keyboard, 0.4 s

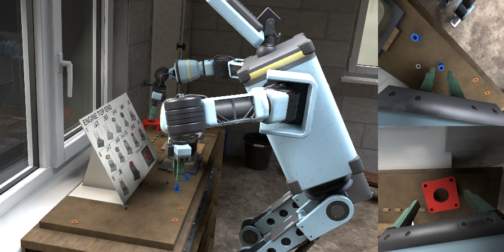R -143 567 2002, -18 98 0, -2 0 100, 108. L 2 581 1306, 1 100 1, 33 1 -94, 30. Base. Camera 665, 2 29 96, 100 -7 0

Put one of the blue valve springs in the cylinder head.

L> d1 f28 k1
